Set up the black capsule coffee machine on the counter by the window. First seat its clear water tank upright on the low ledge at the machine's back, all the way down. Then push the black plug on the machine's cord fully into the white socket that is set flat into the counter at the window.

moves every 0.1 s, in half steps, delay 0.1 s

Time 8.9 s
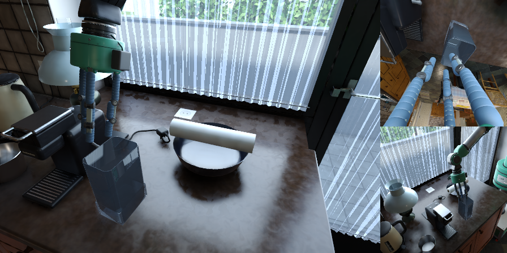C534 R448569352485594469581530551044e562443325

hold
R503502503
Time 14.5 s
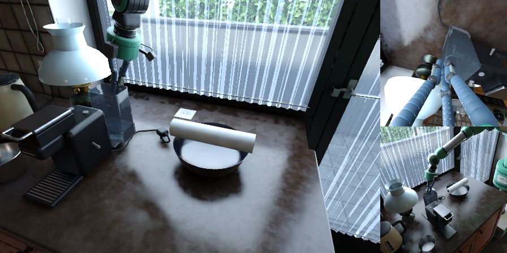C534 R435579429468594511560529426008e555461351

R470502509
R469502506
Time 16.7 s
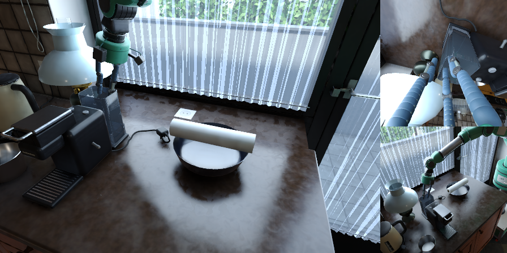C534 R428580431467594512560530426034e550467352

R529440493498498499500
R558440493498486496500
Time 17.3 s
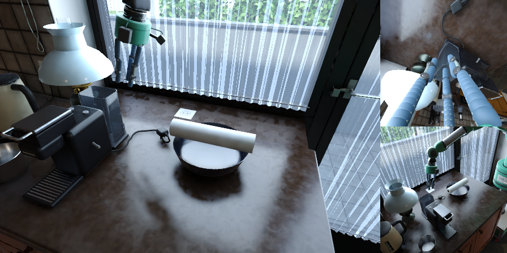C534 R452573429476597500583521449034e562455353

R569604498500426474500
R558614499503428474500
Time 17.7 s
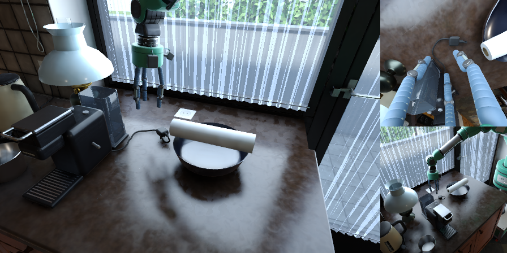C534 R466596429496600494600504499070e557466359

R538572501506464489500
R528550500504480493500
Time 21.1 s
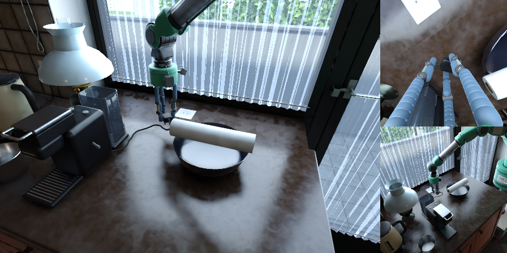C534 R480609444501600498597499476041e561474369

R554498607503572500500
R553500606503566500500
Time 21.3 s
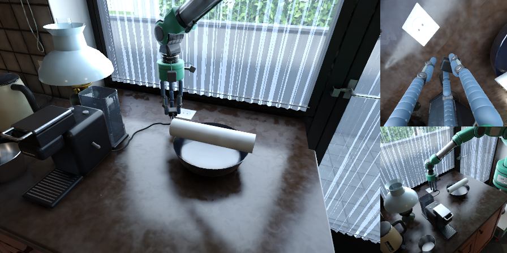C534 R486609456500600499586499449041e564477375

R547504591503554500500
R537508575503538500500
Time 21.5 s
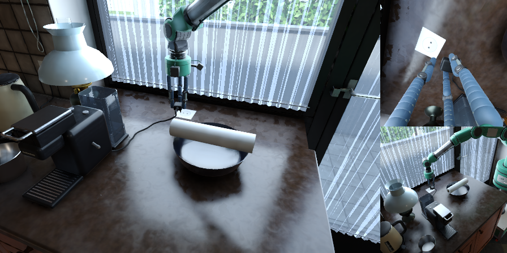C534 R492609467500600499572499430041e566481380

R525518552503520500500
R516530531503508500500
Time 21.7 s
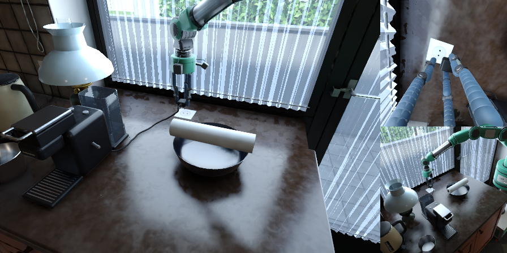C534 R496611474500600499563499422041e567484384

R509528515
R505522507
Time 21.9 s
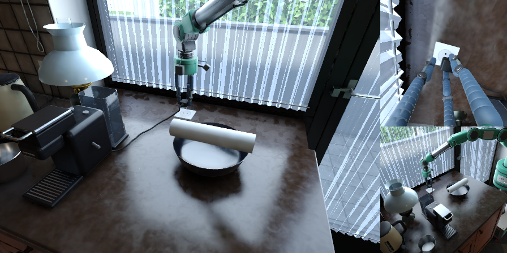C534 R497614477500600500561500421041e567487385

R503512503
hold
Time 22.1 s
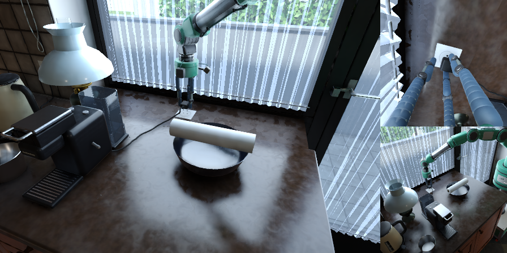C534 R497616477500600500561500421042e567488385

R500498500
hold
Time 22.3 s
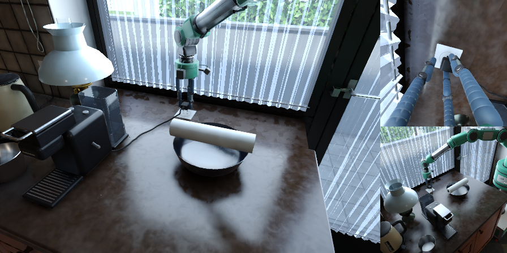C534 R497617477500600500561500421041e567488385

R500500500
R502504501500498500500
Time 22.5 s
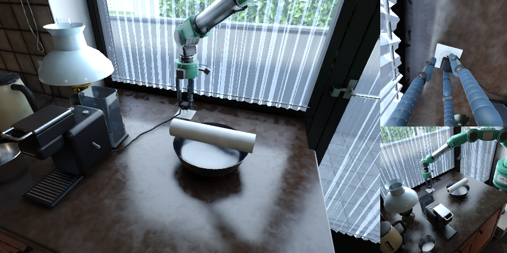C534 R497617477500600500562500421041e567488385

R502508501500496500500
R502512501500496500500
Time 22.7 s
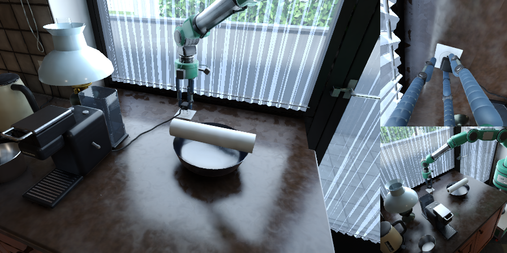C534 R497617477500600500562500422041e567488386

R502510501
R500510500
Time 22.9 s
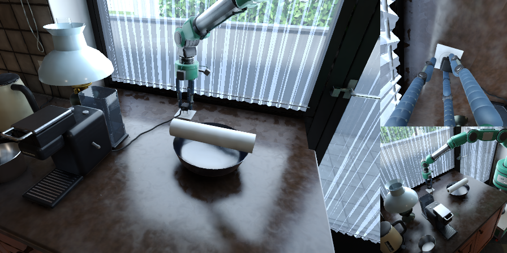C534 R498619477500600500563500423041e567489386

R500508500
R500508500
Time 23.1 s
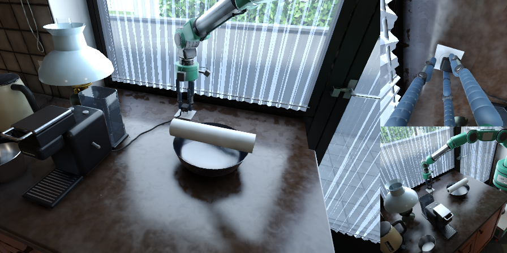C534 R497620478500600500563500423042e567490386

R500510500
hold
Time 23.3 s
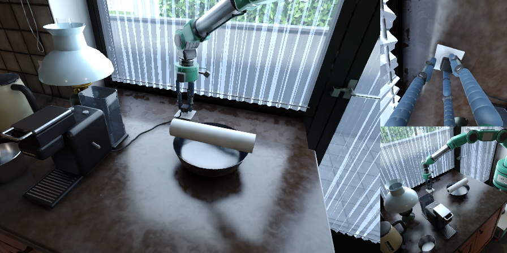C534 R497620478499600500563500423041e567490386

hold
hold
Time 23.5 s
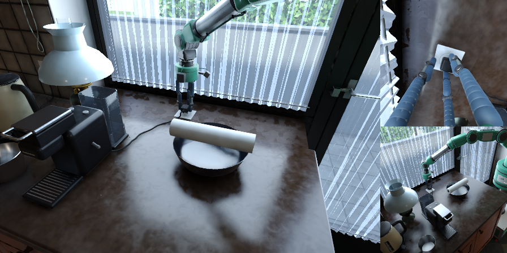C534 R497621478500600500564500423041e567491386

R501514498501500498500
R501522498
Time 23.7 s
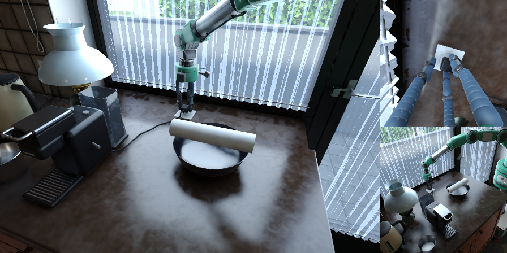C534 R497621478500600500564500423041e567491386

R501528498
R501536498503500497500
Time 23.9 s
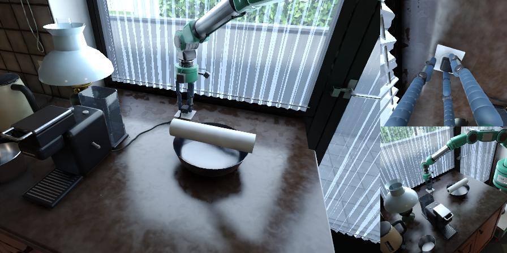C534 R497622478500600500564500423041e567492387

R501532498
R501540498504502498500
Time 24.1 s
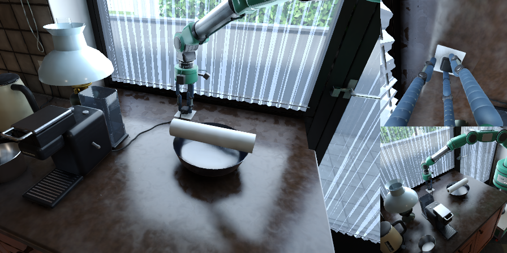C534 R497623478500600500564500423041e566492387

R501544498
R501546498
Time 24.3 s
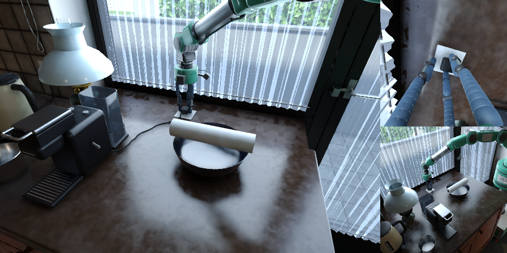C534 R497623478500600501564500423042e566493387

R501548498
hold
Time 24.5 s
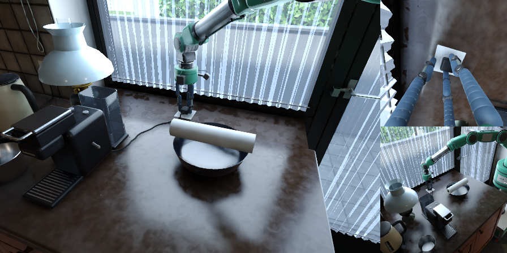C534 R497623478500600500564500423041e566493387

hold
R501540498
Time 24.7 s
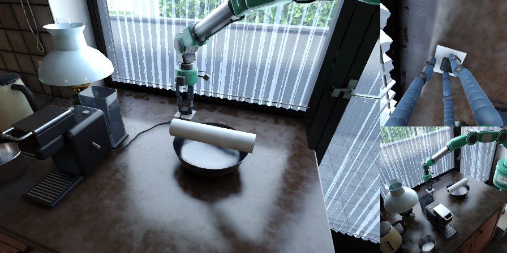C534 R497624478500600500564500423042e566493387

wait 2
R501526498503502500500
R500512497501502498500
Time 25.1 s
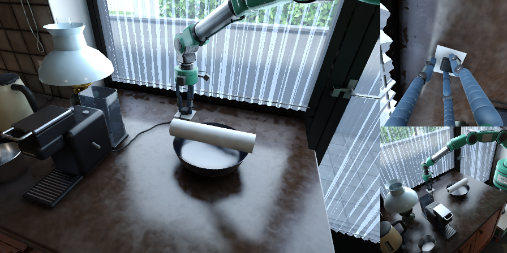C534 R497624478500600500564500423041e566493387

R500502497500500500500
R500496497
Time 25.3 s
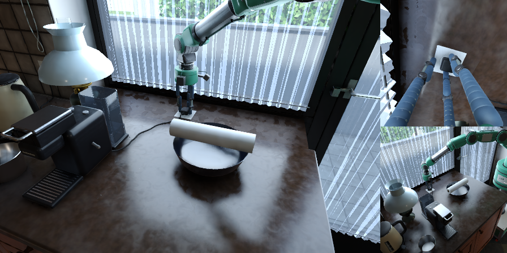C534 R497624478500600500564500423041e566492387

R500494497
hold
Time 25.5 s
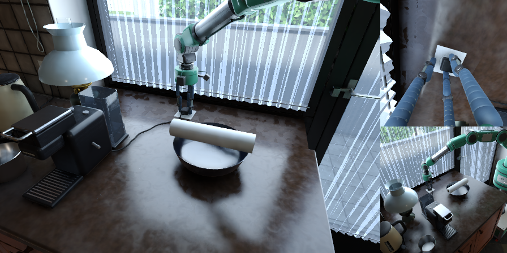C534 R497624478500600501564500423041e566492386

hold
R498494499500502500528
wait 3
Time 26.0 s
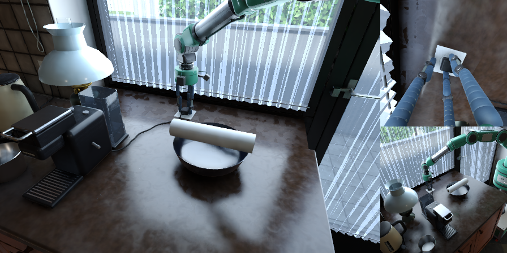C534 R497624478500600501563500423041e566492386

hold
hold
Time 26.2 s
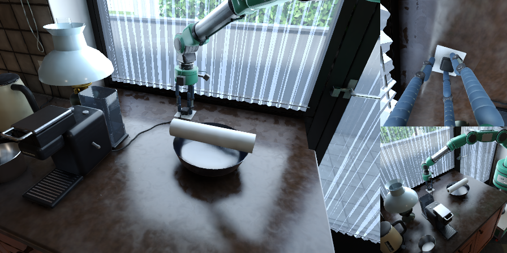C534 R497623478500600501563501423069e566492386

hold
hold
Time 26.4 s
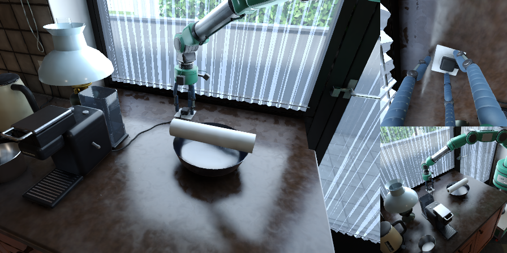C534 R497623478500600500563500422070e566492386

R500494500
R501484498
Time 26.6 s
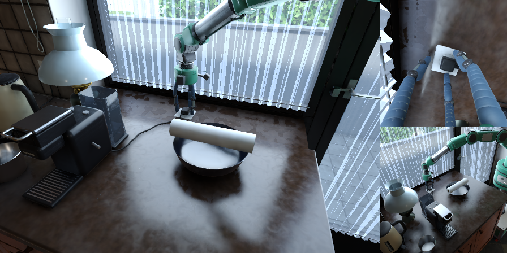C534 R497623478500600500563500422070e566492386

R501464498
R500440500
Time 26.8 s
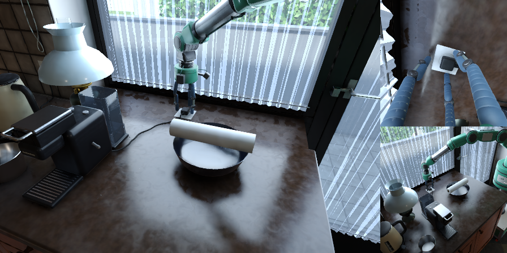C534 R497620477500600501563500422070e567489386

R500426500
R501422498
